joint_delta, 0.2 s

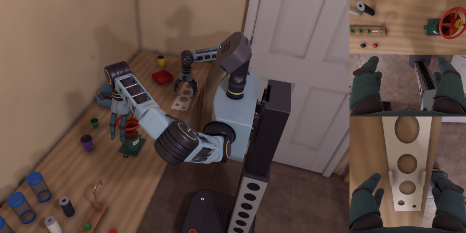R joints 110 94 -120 116 -96 82 22, 369 -421 890, 0 0 -100, -100 -2 0, 107, tips 19 -62 131, 19 62 131, -19 62 131, -19 -62 131. L joints -18 134 44 100 -45 98 -52, 402 252 1195, 0 0 -100, 0 -100 0, 112, tips 19 66 131, 19 -66 131, -19 -66 131, -19 66 131. Torso joints 679. Base. Camera 5 881 1890, 23 -70 -67, -95 -32 1

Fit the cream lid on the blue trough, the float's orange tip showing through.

R483494488494490471502492t500505500i500496500m500495500r500505500 B500500500
